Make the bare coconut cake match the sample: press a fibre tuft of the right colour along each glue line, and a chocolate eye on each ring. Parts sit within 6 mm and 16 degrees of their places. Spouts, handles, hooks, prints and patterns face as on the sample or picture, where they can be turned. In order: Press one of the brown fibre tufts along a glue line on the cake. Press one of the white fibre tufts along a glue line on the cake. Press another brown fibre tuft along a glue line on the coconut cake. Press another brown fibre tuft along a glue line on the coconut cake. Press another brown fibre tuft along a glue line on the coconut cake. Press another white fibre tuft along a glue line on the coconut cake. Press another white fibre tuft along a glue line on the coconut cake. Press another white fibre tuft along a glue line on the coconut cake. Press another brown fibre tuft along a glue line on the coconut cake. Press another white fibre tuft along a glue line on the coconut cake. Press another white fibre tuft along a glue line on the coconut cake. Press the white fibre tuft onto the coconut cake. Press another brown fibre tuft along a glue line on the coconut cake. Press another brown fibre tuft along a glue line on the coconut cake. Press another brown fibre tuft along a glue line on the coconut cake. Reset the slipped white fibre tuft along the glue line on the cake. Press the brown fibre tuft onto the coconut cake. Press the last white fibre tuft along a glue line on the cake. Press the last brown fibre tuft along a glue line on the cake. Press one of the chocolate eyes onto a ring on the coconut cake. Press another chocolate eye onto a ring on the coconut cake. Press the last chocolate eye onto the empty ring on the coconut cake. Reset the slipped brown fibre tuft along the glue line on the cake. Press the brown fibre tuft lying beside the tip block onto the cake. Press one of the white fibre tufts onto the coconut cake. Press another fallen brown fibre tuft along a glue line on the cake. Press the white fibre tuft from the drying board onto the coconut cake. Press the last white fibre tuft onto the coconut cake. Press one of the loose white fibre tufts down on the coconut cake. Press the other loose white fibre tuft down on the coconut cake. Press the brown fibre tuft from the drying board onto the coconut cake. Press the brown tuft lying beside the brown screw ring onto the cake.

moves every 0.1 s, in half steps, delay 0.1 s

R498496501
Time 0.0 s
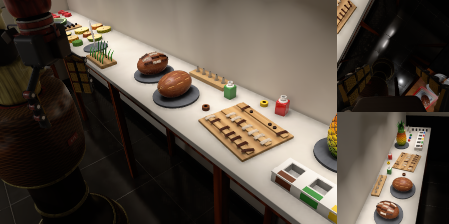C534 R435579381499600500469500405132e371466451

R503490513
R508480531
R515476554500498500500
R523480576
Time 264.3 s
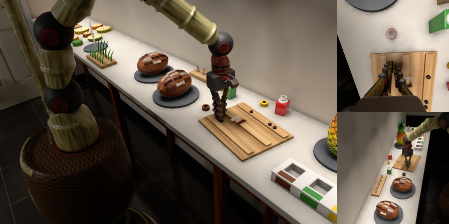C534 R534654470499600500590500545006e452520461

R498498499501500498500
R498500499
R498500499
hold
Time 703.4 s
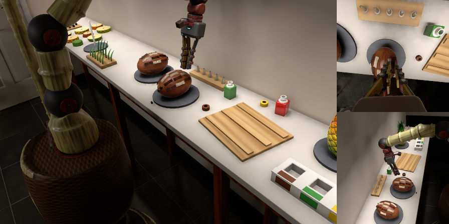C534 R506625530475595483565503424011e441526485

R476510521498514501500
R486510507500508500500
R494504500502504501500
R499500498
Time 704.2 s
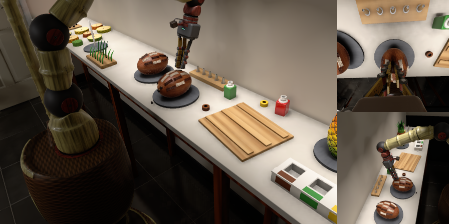C534 R502628534472595484557503418011e441526486

hold
R499498496
R500498494
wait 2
R499496498
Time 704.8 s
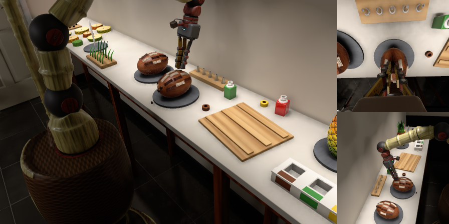C534 R502628534472595484557503418011e441526486

hold
R497500495
R496510491
R496512491
R498510493
hold
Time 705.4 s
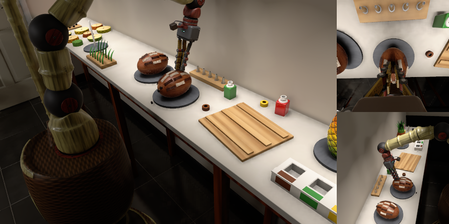C534 R501630533472595484557503418011e441527486

hold
R499498498
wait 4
R497500495
hold
Re505518505
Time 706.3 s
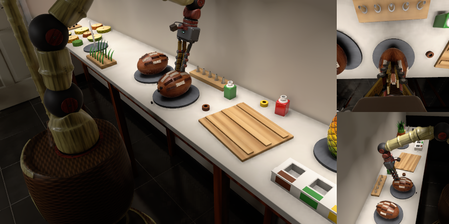C534 R501631533472595484557503418011e441527486

hold
hold
R499496498
hold
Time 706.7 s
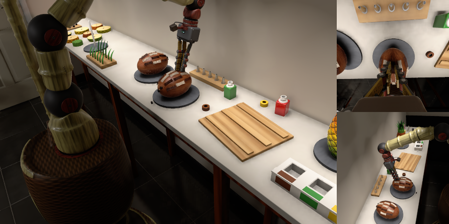C534 R501631533472595484557503418011e441527486

hold
hold
R499496498500500500507
hold
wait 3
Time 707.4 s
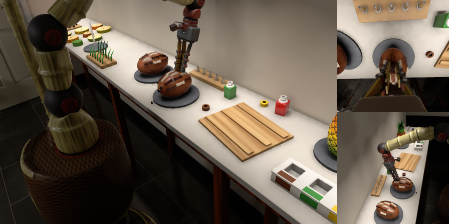C534 R501631533472595484557503418018e441527486

hold
R502486499498500499500
R503476503497498497500
R495480513
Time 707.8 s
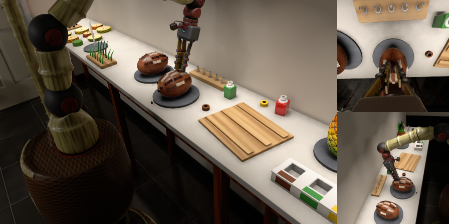C534 R502629533473595483557501418018e441527486

R485492519499500498500
R486504513
R492508500
R495508495
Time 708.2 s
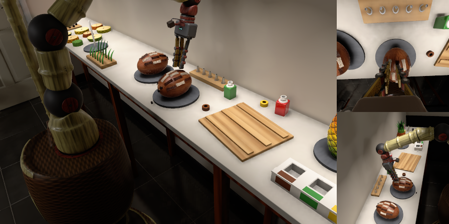C534 R499629536474595482557500418018e440527487

R497504495
R497502495
hold
hold
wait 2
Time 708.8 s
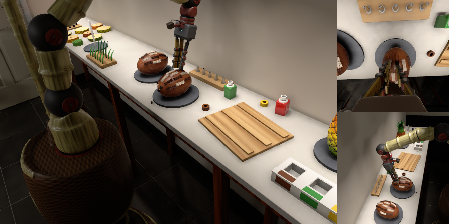C534 R499630536474595482557500418018e439527487

hold
R497502497
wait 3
R499498498
R501492498
R502484501
R504478501
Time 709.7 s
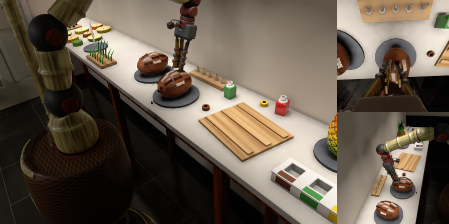C534 R500629536474595482557500418018e440527487

R502480499501506496500
R502484499502512492512
R501486498502516486500
R501486498503522482500
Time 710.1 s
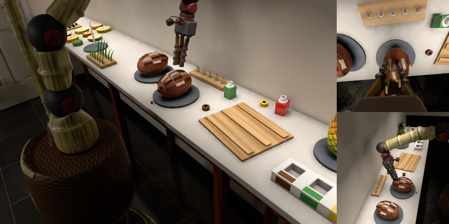C534 R500626537479596484551497414018e437525485

R499486498503526482500
R501486498503526480500
R500488500503526480500
R500486500505528481500
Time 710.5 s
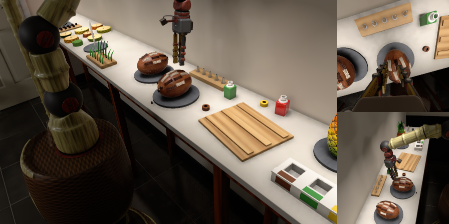C534 R500624537490599489532493406030e430522481

R501486498506528479500
R501486498504528478500
R500488500503528480500
R500488500503528480500
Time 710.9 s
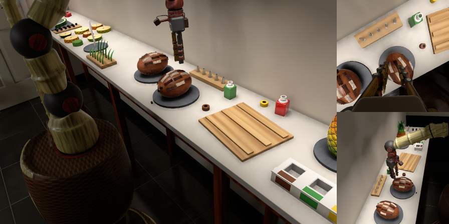C534 R501622537504600493510492401030e423519477

R500488500503526480500
R500488500503526480500
R501488498503528480500
R500488500503528480500
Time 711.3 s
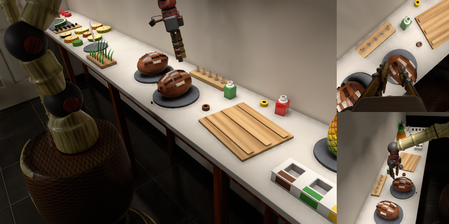C534 R501620538518598492488494401030e417518474

R502488501503524480500
R504488501503522482500
R504494499503516488500
R502498499502510492500
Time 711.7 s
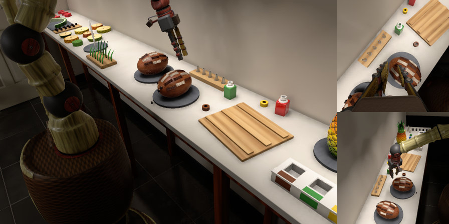C534 R502618539529595490471499404030e414518472

R501500496502506494500
R499498496501504498500
R499496498500502500500
hold
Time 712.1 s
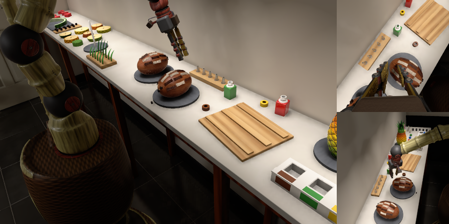C534 R502618538531595490468500405030e414518472

R499498498
hold
hold
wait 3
B500498502
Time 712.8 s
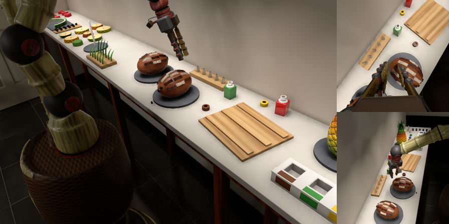C534 R502619539531595490468500405030e414518472

B499493507
B497485514
B495477521
B494469528
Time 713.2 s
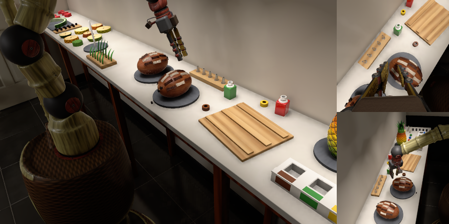C534 R500619537531595491472500404030e415518467

B494462535
B493455541
B492449546
B491444551
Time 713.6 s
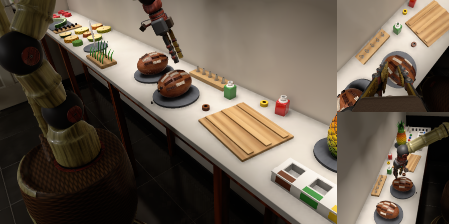C534 R495619531532595494484500401030e419518452

B491440555
B491437559
B491434561
B490433562
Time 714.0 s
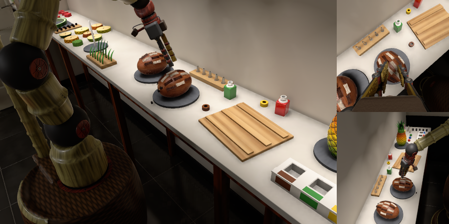C534 R489618524532595499499500400030e425518436

B490432562
B490432562
B490434561
B491436559
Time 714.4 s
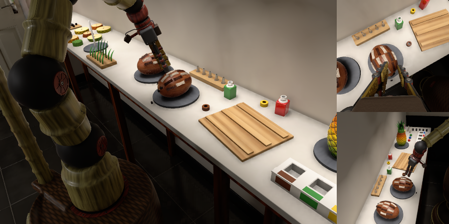C534 R484618511532595506520500402030e441518410

B491439555
B491444551
B492449547
B493455542
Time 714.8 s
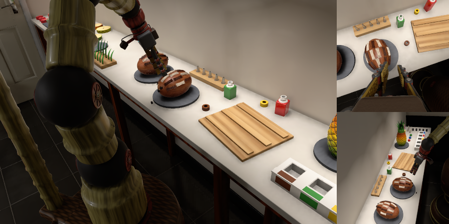C534 R481619502530595511535500406030e455518395

B494461536
B495468529
B496476522
B497484515
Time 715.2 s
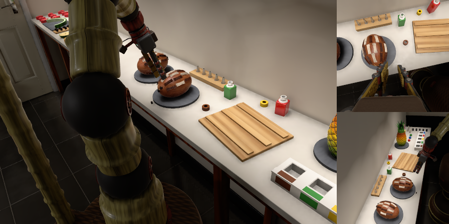C534 R481619496529595514544500410030e464518387

B498492508
hold
hold
hold
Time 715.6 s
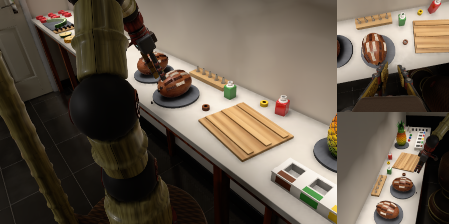C534 R480619495529595514545500411030e465518386

hold
hold
hold
hold
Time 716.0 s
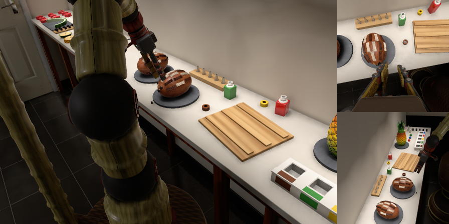C534 R480618495529595514545500411030e465518386

hold
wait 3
R488494505
R475496516
R467516531
